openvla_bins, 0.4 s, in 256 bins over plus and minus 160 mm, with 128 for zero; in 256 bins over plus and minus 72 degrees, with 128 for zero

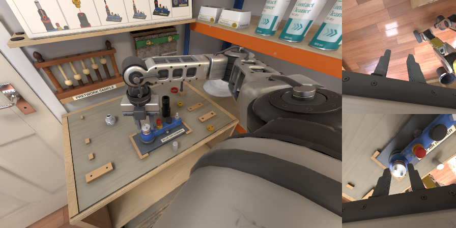R -91 42 484, 0 71 70, 100 -2 2, 36. L -407 263 63, 0 72 70, 100 -4 5, 35. Base. Head -49 44. Camera 472, 0 -72 -69

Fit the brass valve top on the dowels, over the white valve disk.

147 110 116 128 133 133 83 128 128 128 128 128 128 81 128 128 128 128 128
